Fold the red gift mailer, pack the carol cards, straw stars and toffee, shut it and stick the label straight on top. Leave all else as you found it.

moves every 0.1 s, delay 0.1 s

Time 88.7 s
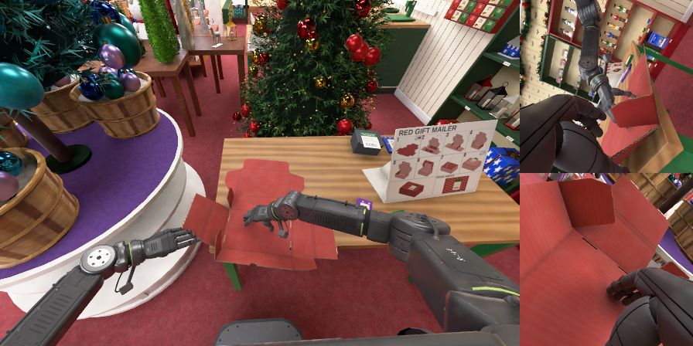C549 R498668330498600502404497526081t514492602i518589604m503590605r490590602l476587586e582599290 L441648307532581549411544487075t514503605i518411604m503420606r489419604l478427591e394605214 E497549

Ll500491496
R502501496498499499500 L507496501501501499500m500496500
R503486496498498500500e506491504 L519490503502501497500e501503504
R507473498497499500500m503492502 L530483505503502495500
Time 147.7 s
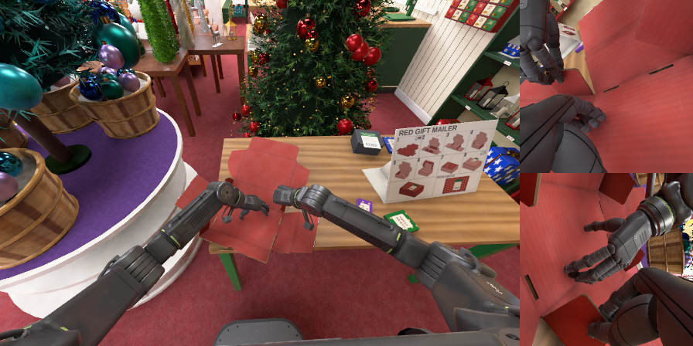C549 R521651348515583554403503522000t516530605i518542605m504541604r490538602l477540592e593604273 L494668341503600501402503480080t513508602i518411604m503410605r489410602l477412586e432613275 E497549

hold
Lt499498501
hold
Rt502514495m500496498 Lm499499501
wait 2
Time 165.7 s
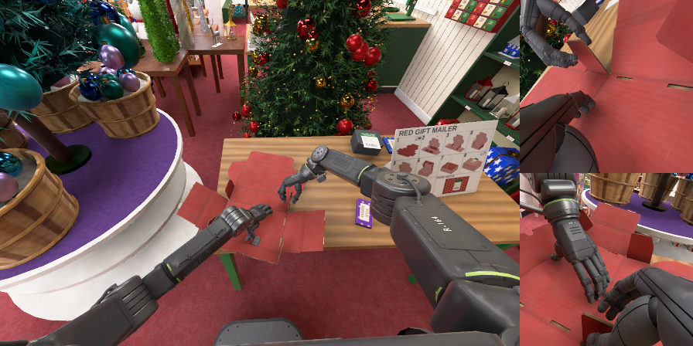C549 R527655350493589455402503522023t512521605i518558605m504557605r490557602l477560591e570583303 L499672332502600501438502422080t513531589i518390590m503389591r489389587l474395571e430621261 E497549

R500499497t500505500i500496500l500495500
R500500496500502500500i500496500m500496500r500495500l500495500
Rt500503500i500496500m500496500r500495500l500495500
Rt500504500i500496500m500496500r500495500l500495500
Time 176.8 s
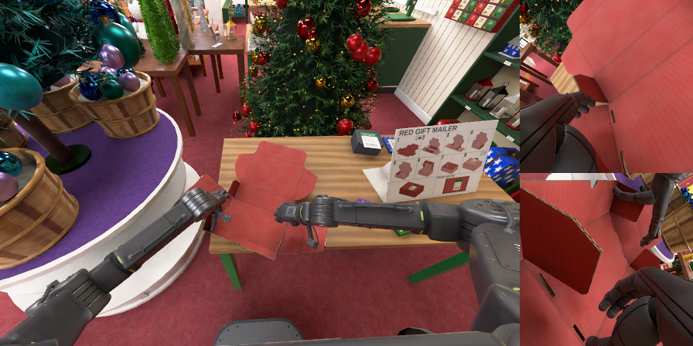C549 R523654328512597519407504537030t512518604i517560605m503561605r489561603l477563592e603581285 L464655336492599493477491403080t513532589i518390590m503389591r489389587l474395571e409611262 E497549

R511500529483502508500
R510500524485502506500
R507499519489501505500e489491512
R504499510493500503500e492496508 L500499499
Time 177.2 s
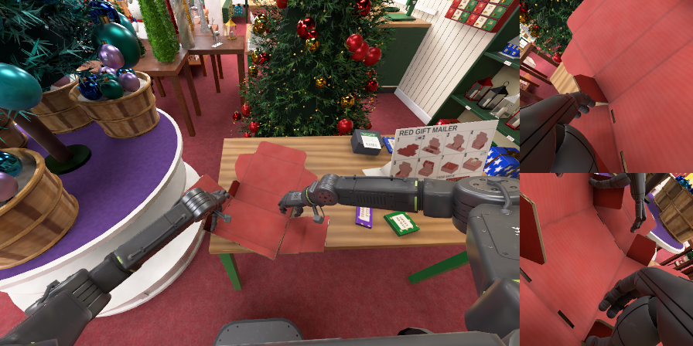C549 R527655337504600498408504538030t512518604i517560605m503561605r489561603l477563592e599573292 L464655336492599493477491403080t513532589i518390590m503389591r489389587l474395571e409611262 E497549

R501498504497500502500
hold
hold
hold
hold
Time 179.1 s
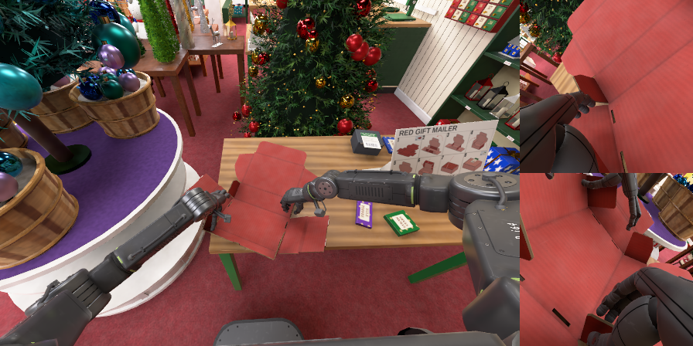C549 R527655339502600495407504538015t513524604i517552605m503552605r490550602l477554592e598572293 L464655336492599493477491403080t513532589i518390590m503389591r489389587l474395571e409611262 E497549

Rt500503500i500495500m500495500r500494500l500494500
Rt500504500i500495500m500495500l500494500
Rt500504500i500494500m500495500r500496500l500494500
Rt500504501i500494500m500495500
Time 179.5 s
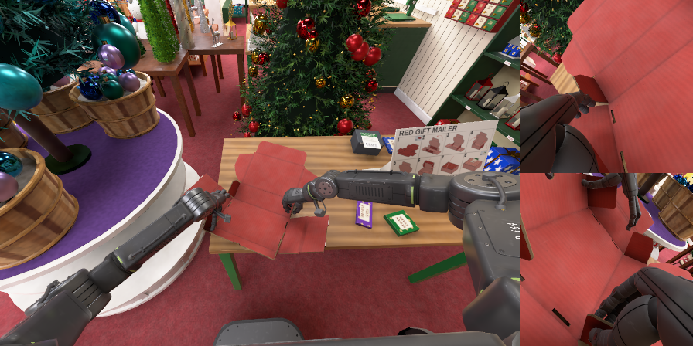C549 R527655339502600495407504538007t513527604i517546606m503546605r490544602l477547592e598572293 L464655336492599493477491403080t513532589i518390590m503389591r489389587l474395571e409611262 E497549

Rt500504501
Rt500505500
Rt501510496i500495498m500497498r500495500l500495500 L500498499
Rt503527487i499486494m501493496 L499489497
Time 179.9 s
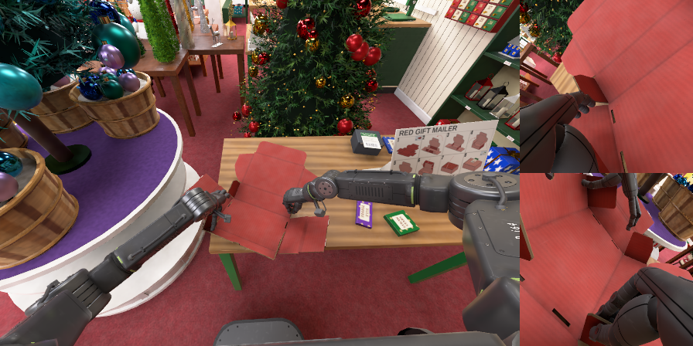C549 R527655339502600495407504538000t513530605i517541605m503543605r489542603l476543592e598572293 L464655336492599493477491403080t513532589i518390590m503389591r489389587l474395571e409611262 E497549

R500500499501500500500t506539475i498479488m501489493r501494497 L498479496
R499500496505500498500t507541471i498478486m501489493r502492496 L498469494e491490506
R498500492509500496500t507541471i498476485m500488493r502492496l502498499 L498466494500500499500e485483511
R496501488515499493500t506539473i497474484r502494497 L498475495498499493500e480479509
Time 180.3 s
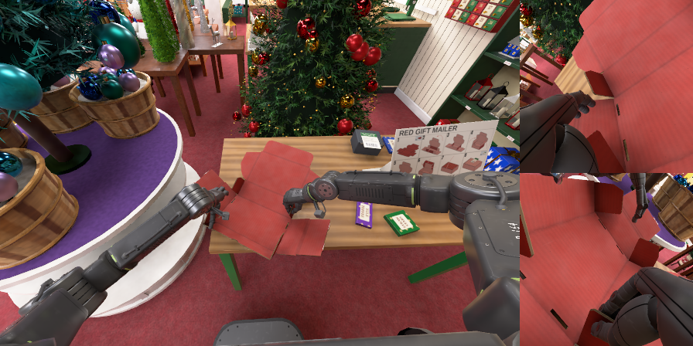C549 R527656338504600500408504538000t514534603i517543606m503541604r490538602l477539592e598571293 L464646334493599493477492403080t513532589i518390590m503389591r489389587l474395571e406609264 E497549

R494501486518499492500i497472483 L497487497496498486500e479481503
R493503484521499492500t504538474r501497498 L497496499494497480500e481487496
R493505485522499492500 L497498499494497478500
R494507486523499492500 L498499499494497477500
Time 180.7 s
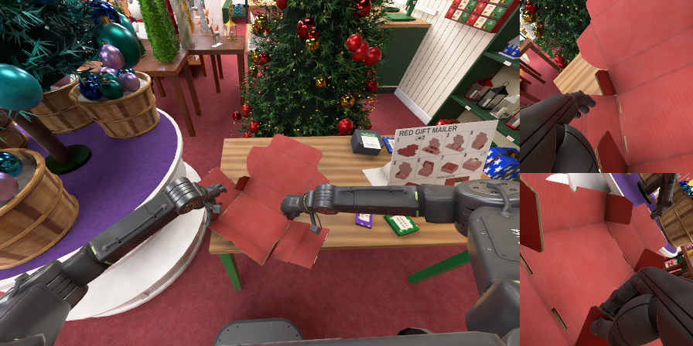C549 R526656334514597522407504537000t515533603i518543606m505540604r491537601l478539591e601577289 L464643334512598488478490403080t513532589i518390589m503389591r489389587l474395571e400603263 E497549

R495508487522499492500 L498499499494497477500
R495509488518500493500 L498500500494497477500
R496510489513500495500 L497501500494497478500
R496510490 L497501499494497478500
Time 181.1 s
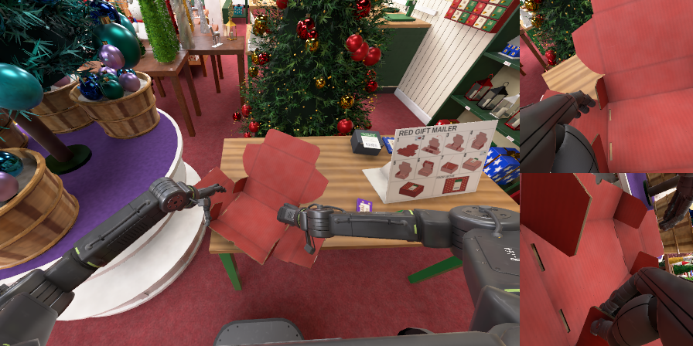C549 R524658331521588543408504538000t515533603i518543606m505540604r490538601l478539591e601587284 L464643334538590481479489403080t513532589i518390589m503389591r489389587l474395571e396603259 E497549

R497510490 L498501499495497479500
R498511491 L499500500497497485500
R498512491
R498513492t503538474m500490495r500498499
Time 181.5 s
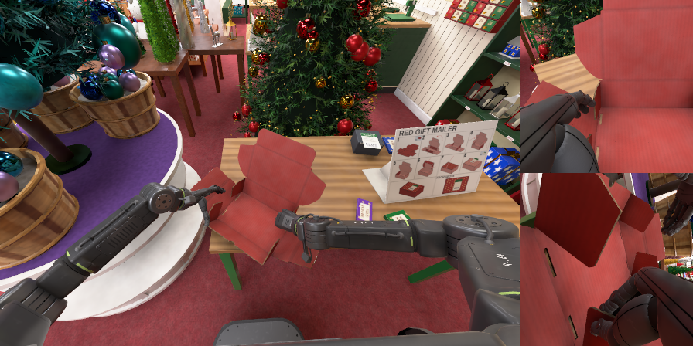C549 R523661328522586546408504538000t515533603i518543606m505540604r490538601l478539591e600590282 L464643334556580479479488403080t513532589i518390589m503389591r489389587l474395571e396604256 E497549

R499514492
R499514493
R499514494
Ri496471482r501497498
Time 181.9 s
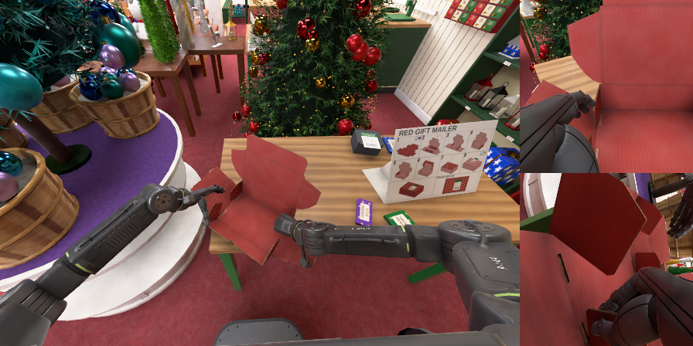C549 R522665326522586546408503538000t514533603i518543606m503540604r490538601l478539591e599593281 L464643334556580479480489403080t513532589i518390589m503389591r489389587l474395571e395604256 E497549

R500507497
hold
hold
R501503498t503538475r500498499
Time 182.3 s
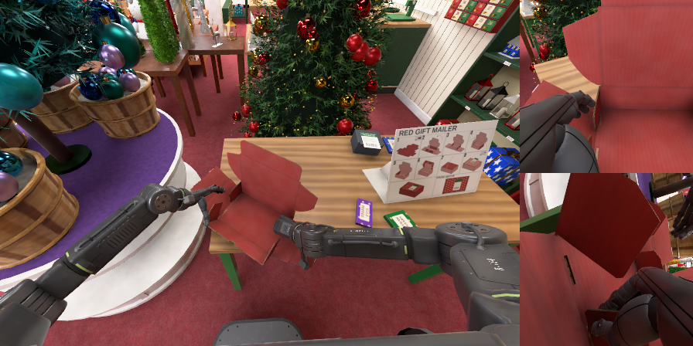C549 R522666326522586546408503538000t514533603i518543606m503540604r490538601l478539591e599593280 L464643334556580479480489403080t513532589i518390589m503389591r489389587l474395571e395604256 E497549

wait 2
R501503498 L502503509500505500500
L504507520500509500500
L506509529500513500500
L506510530500513500500
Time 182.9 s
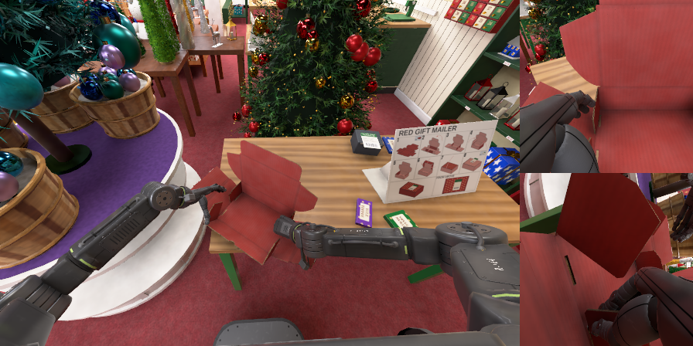C549 R522666326522586546408503538000t514533603i518543606m503540605r490538601l478539591e599593280 L465644338554580475473488404080t513532589i518390589m503389591r489389587l474395571e400604262 E497549

L505511525500511500500
L504513519501508500500
L502516511501505500500
L502517504
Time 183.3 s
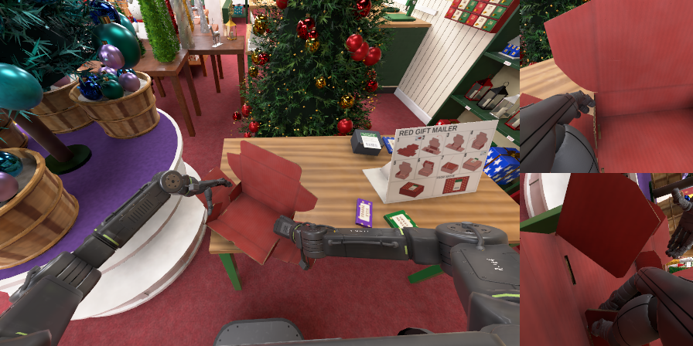C549 R522666326522586546408503538000t514533603i518543606m503540605r490538601l478539591e599593280 L466648345551580468462488408080t513532589i518390589m503389591r489389587l474395571e406604269 E497549

L502513499
Rt502537475i496470481 L504508497
L504506497
L503506497500500501500
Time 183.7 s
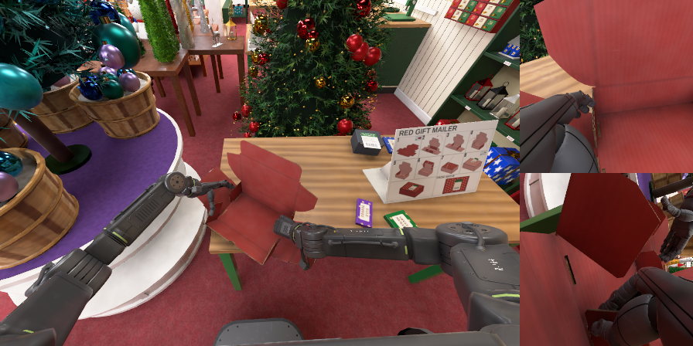C549 R522666326522586546408503538000t514533603i518543606m503540605r490538601l478539591e599593280 L467653346551580468460489409080t513532589i518390589m503389591r489389587l474395571e409606271 E497549

L501506498
L500505499
L500504499
Li498500501
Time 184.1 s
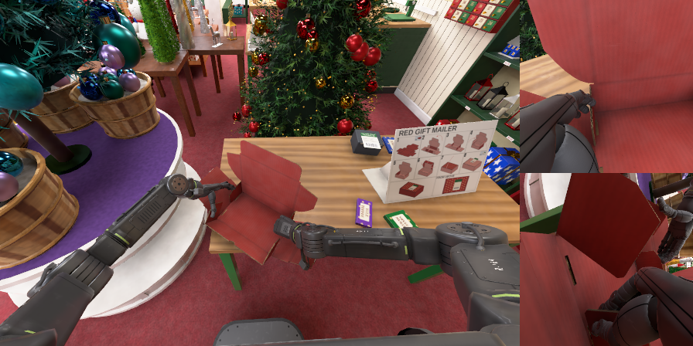C549 R522666326522586546408503538000t513533603i518543606m503540605r490539601l478539591e599593280 L468654346550580468460489409080t513532589i520390589m503389591r489389587l474395571e409606271 E497549

L501503499
Li497501501
Li496502502
Rt502533481i497474485m501491495r500498499 Li495503502
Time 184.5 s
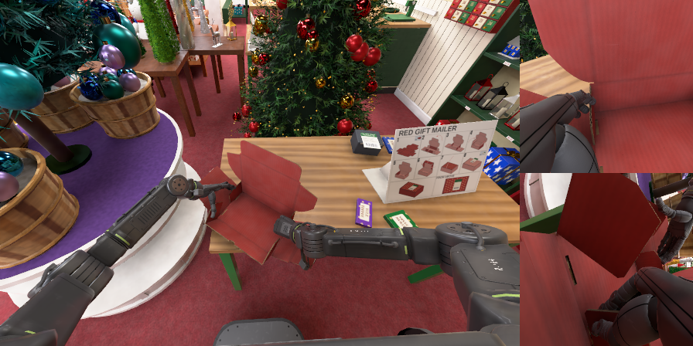C549 R522666326522586546408503538000t513533603i518543606m503540605r490539601l478539591e599593281 L468655346550581469460490409080t513532589i520388589m503389591r489389587l474395571e409607271 E497549

R501502499t500515494i499488495m501496498r500499500 L501503499
R501501499t500499500i500501500m499500500r500501500 L501506500i495504502
R500500499m499501500l500501500 L501507500
R500498500t499500499i499502500m500502500r500502500l500502500 Li494503502
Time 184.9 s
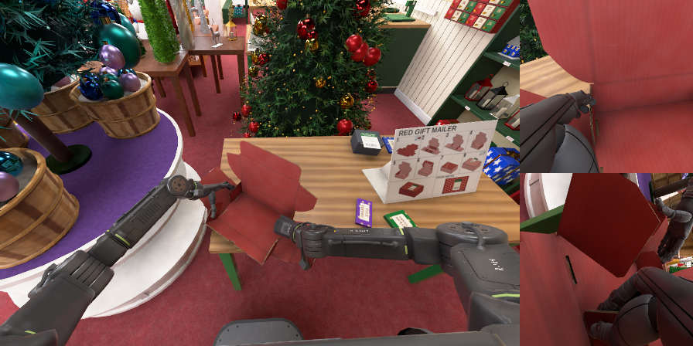C549 R522666326522586545408504538000t514530604i518544606m503541605r490539601l478539591e599593281 L468655347551581470460491409080t513532589i520388588m503389591r489389587l474395571e410607271 E497549

R500496500t500499500i500502500m500502500r500503500l499503500 L500506499i493505503
R500495500t500497500i500505500m499505500r500505500l499505500
R500495500t499490500i499511499m499512500r500514501l499516501 Li492507504
R501495500t499489500i499513499m500514500r500516501l499518501 Li491507504
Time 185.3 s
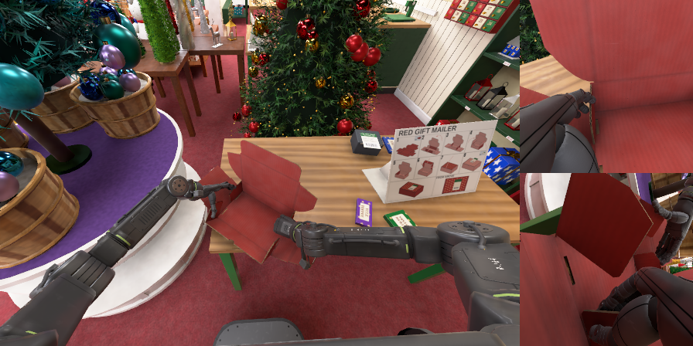C549 R522665326522587545408504538006t514528604i518548606m503545605r490544601l477543591e599593281 L468655347551581470460492409080t513532589i521387588m503389591r489389587l474395571e410607271 E497549

R501496500t499493500m500511500 Li490508505
Ri500504500r500506500l501507499 Li490508505
Rr500503500 Li489509505
Li489509506
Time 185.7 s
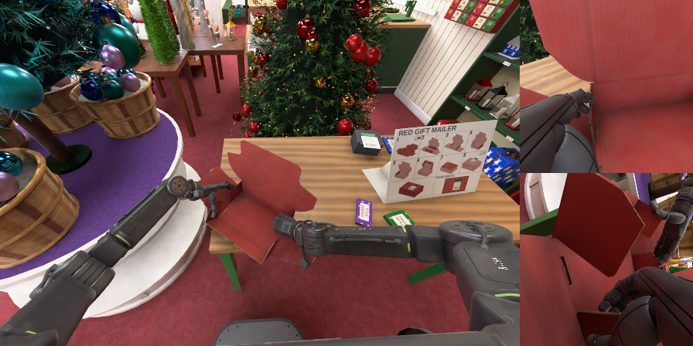C549 R522664326522587545407504538027t513519604i517559605m503559605r490559602l477560591e600592281 L468655347551581470460492409080t513532589i520388588m503389591r489389587l474395571e410607271 E497549

Rl500501500 Li489510506
Li488510506
Li488511506
R500500501
R500500502 Li488512506
Li488512506
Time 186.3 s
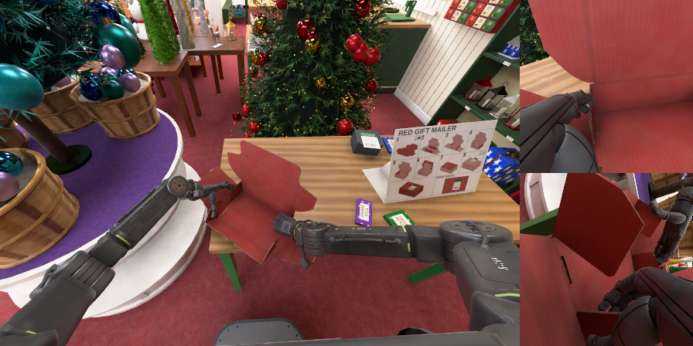C549 R522664326522587545408504538027t513519604i517559605m503559605r490559602l477561592e599592281 L468655347551581470459492409080t513532589i519388588m503389591r489389587l474395571e410607271 E497549

hold
Li488513506
hold
Li487513506
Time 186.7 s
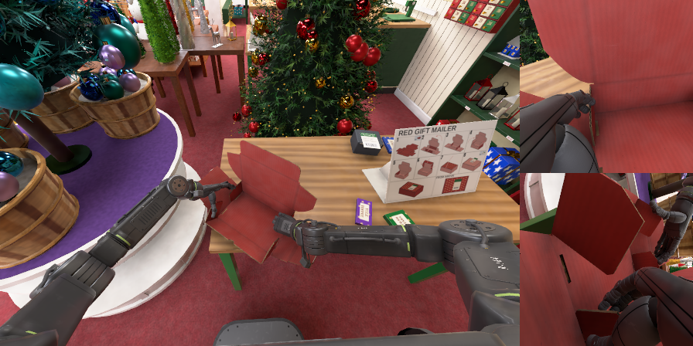C549 R522664326522587545407504538027t513519604i517559605m503559605r490559602l477561592e599592281 L468655347551581471459493409080t513532589i519389589m503389591r489389587l474395571e410607271 E497549

Li487513507
R499499499
R497494497499505500500e498499502 Li488514507
R495487494498512501500e496501503
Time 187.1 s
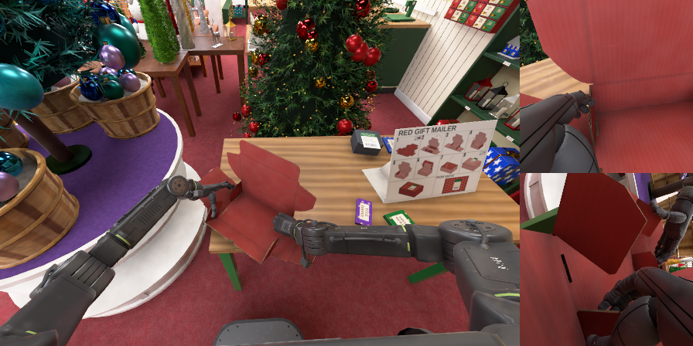C549 R522663326522587545407504538027t513519604i517559605m503559605r490559602l477561592e599592281 L468655347551581471459493409080t513532589i518389589m503389591r489389587l474395571e410607271 E497549

R493482492497516502500 Li488515507
R492482491496517502500
R488483485497513501500
R483485477 Li488515507
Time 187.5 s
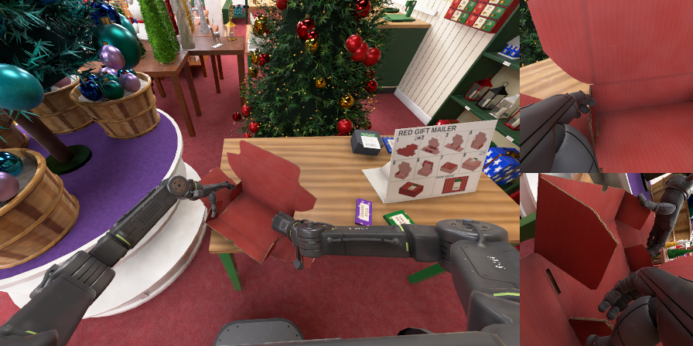C549 R520659324527588538414503552027t513519604i517559605m503559605r490559602l477561592e598592282 L468655347551581471459493409080t513532589i518389589m503389591r489389587l474395571e410607271 E497549

R480491471501502499500
R479499469503500498500
R483504474504500498500 Li488516507
R486505480503500498500
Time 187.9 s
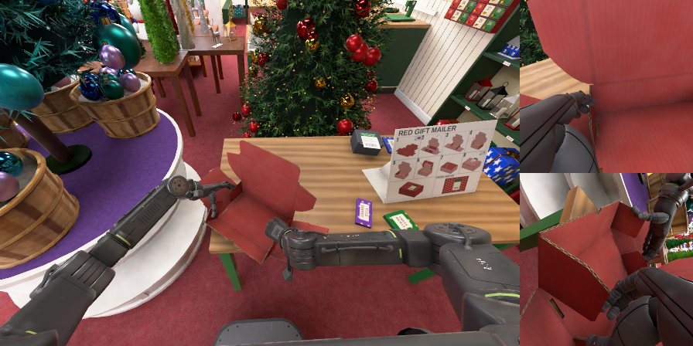C549 R514655314530588537418504557027t513519604i517559605m503559605r490559602l477561592e593599281 L468655347551581471459493409080t513532589i518389589m503389591r489389587l474395571e410607271 E497549

R492503488
R496501494501500499500
hold
hold
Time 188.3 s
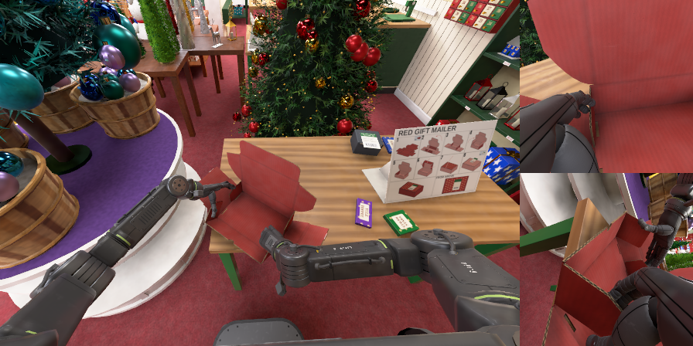C549 R511656310531587539418504557027t513519604i517559605m503559605r490559602l477561592e591601281 L468655347551581471459493409080t513532589i518389589m503389591r489389587l474395571e410607271 E497549

Li488516507
Ri500499500m501499500r500499500l500498500
R499500500t500504500i500496500m501496500r500495500l500495500
R498500500i500496500 Li487517507
Ri500496500m500496500r500495500l500495500
Rt500503500i500496500m500496500r500495500l500495500
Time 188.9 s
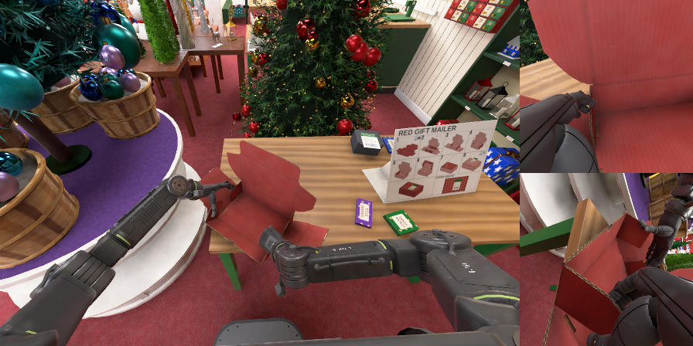C549 R511656310531587539418504557020t513523604i517555605m504555605r490555602l477557592e590601281 L468655347551581471459493409080t513532589i518390589m503389591r489389587l474395571e410607271 E497549

Rt500503500i500496500m500496500r500495500l500495500
Rt500503500i500495500m500496500r500495500l500495500
Rt500503500i500495500m500496500r500495500l500495500
Rt500503500i500495500m500496500r500495500l500495500
